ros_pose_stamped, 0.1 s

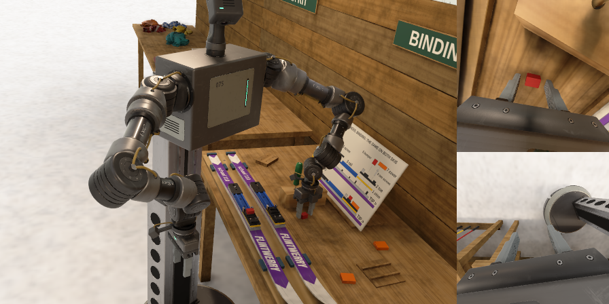R 282 -340 953, 0 0 -100, -95 31 0, 58. L 298 330 842, 0 0 -100, 33 95 0, 50. Base. Camera 1016 -1059 1836, -57 69 -44, 74 66 8
right_pose: {position: {x: 0.2816, y: -0.3401, z: 0.9530}, orientation: {x: 0.588, y: -0.809, z: 0.000, w: 0.001}}
right_gripper: {position: 0.0579}
left_pose: {position: {x: 0.2984, y: 0.3304, z: 0.8419}, orientation: {x: -0.166, y: -0.986, z: 0.001, w: 0.001}}
left_gripper: {position: 0.0497}
base: {forward: 0.0000, left: 0.0000, turn_left: 0.000}

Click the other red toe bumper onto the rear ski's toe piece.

right_pose: {position: {x: 0.2817, y: -0.3400, z: 0.9530}, orientation: {x: 0.588, y: -0.809, z: 0.000, w: 0.001}}
left_pose: {position: {x: 0.2985, y: 0.3304, z: 0.8418}, orientation: {x: -0.165, y: -0.986, z: 0.001, w: 0.000}}
left_gripper: {position: 0.0097}
base: {forward: 0.0001, left: 0.0000, turn_left: 0.000}
